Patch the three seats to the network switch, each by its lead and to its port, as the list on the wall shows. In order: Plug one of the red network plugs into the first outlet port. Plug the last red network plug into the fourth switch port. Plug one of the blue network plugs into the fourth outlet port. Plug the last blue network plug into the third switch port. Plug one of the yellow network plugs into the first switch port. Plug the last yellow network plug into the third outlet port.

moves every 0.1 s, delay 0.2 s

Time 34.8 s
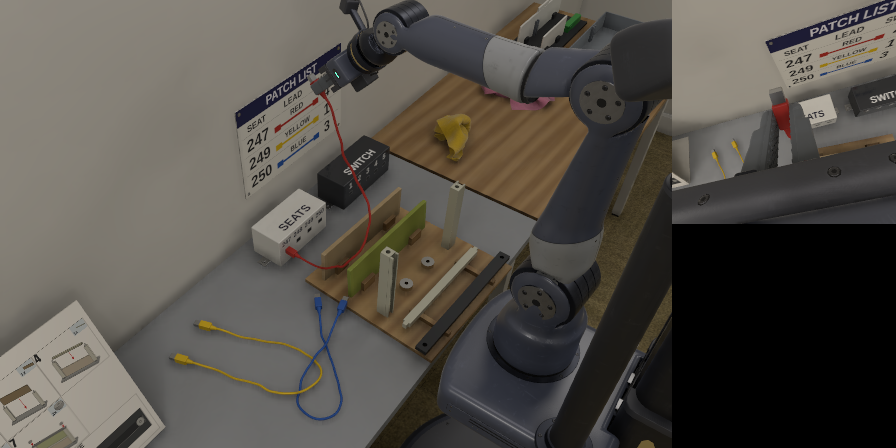C545 R489661505443571541560501580014e587610426

hold
hold
hold
hold
hold
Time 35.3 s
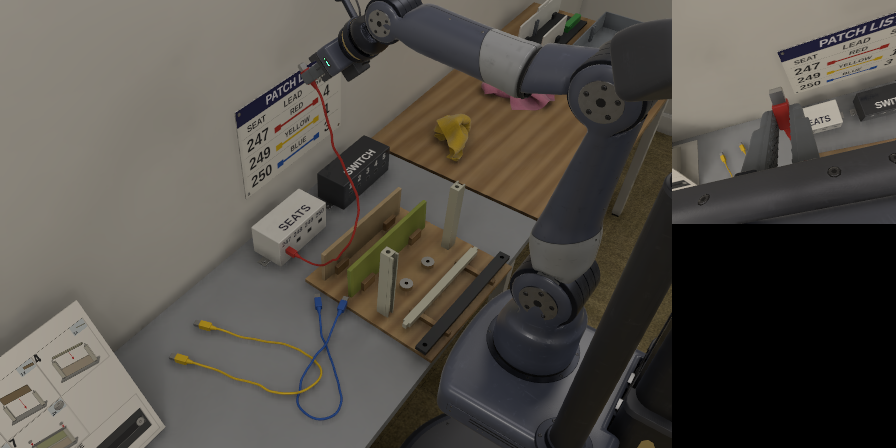C545 R486656503443570542560501580014e587610426

R505503508
R510506517499500499500
R516511528497500497500
R521514536497500496500
R525516542497500496500
R526516543497500495500
R526518543496500495500
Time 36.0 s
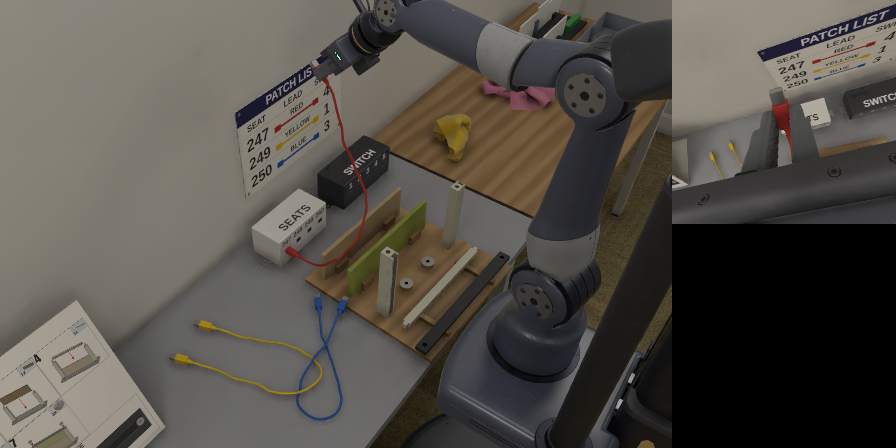C545 R492661515445574539560502580014e583610430

R526520542496500495500
R527522542496500494500
R526524539496500494500
R525529537496500493500
R525532536495500493500
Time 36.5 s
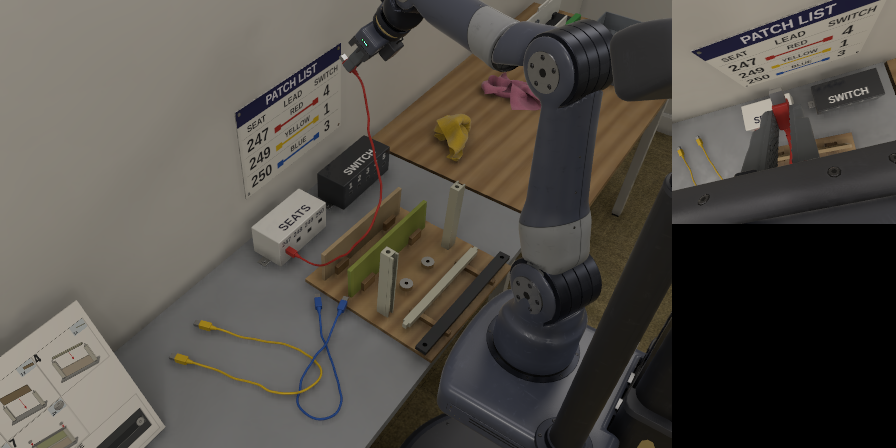C545 R506671538452581533560502580014e576613446

R524535533494501493500
R524538531494501492500
R522540528494500491500
R520542525494500491500
R519546523493500491500
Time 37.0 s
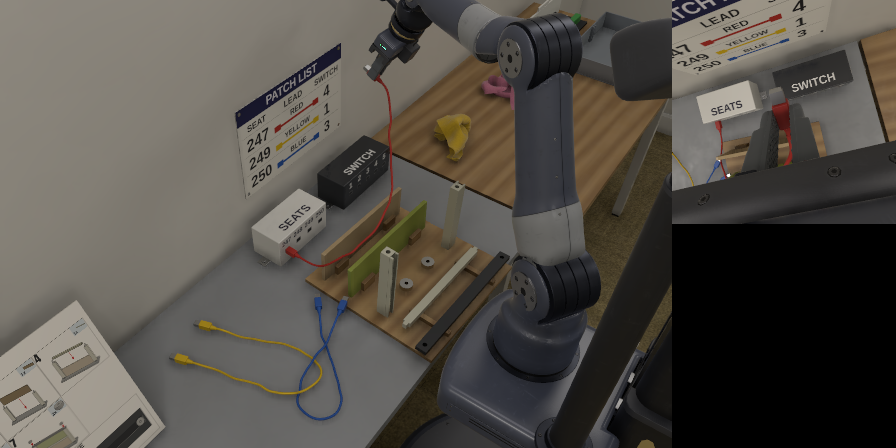C545 R519689557464590525560502580014e572621466

R516546519493500490500
R513548515493500489500
R511551511492500489500
R508550508492500490500
R506550505493500491500
